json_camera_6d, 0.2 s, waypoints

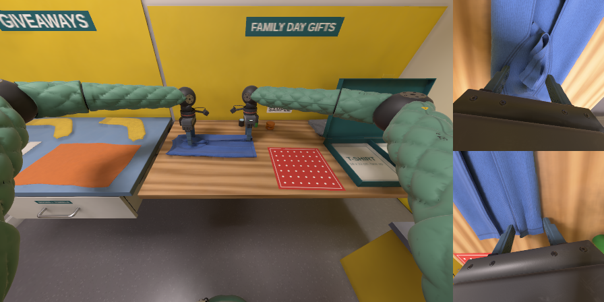R 116 -85 822, 0 85 53, 0 -53 85, 58. L -181 -64 787, 0 85 53, 0 53 -85, 75. Base. Head 0 40. Camera 501, 0 -76 -65
{"right": {"position": [0.116, -0.085, 0.822], "rotation": [-1.000, 0.000, -0.002, -0.002, -0.531, 0.848], "gripper": 0.058}, "left": {"position": [-0.181, -0.064, 0.787], "rotation": [1.000, -0.004, 0.003, 0.004, 0.534, -0.845], "gripper": 0.075}, "base": [0.000, 0.000, 0.000], "head": [-0.002, 0.699]}

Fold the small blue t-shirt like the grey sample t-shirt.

{"right": {"position": [0.117, -0.075, 0.811], "rotation": [-1.000, 0.001, -0.002, -0.002, -0.523, 0.852], "gripper": 0.058}, "left": {"position": [-0.181, -0.050, 0.770], "rotation": [1.000, -0.001, 0.005, 0.004, 0.528, -0.850], "gripper": 0.075}, "base": [0.000, 0.000, 0.000], "head": [-0.001, 0.699]}
